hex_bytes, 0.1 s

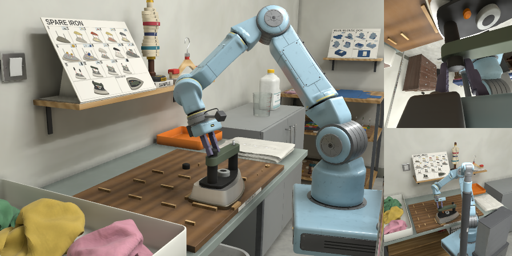R 54 328 1154, 34 91 -25, 57 1 82, 29. Base. Camera 513, 0 22 98, 100 0 0

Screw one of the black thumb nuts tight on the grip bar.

800800800800800800676800800800
